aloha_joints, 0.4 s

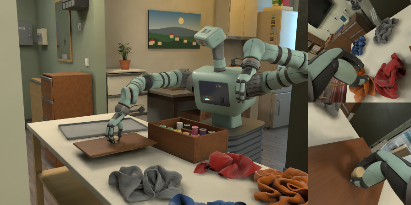R joints 101 28 -83 47 90 -64 61, 745 -66 57, 0 0 -100, 100 8 0, 18, tips 13 23 104, 18 53 106, 3 54 105. L joints 111 102 -75 110 113 -94 79, 521 387 261, 0 0 -100, -96 -28 0, 21, tips 12 -23 104, 18 -56 105, 3 -56 105. Torso joints 163. Base. Camera 1515 948 442, -69 -70 -17, -71 70 0
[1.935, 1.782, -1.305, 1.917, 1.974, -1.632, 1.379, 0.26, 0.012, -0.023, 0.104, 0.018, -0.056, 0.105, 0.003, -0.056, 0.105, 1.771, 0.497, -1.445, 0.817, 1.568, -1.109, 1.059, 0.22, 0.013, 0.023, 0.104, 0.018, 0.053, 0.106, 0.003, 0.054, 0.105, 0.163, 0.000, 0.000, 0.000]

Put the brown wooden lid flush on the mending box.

[1.935, 1.784, -1.305, 1.920, 1.974, -1.632, 1.379, 0.26, 0.013, -0.023, 0.104, 0.018, -0.056, 0.105, 0.003, -0.056, 0.105, 1.789, 0.513, -1.437, 0.838, 1.581, -1.136, 1.068, 0.03, 0.014, 0.040, 0.099, 0.017, 0.042, 0.102, 0.003, 0.049, 0.103, 0.163, 0.000, 0.000, 0.000]
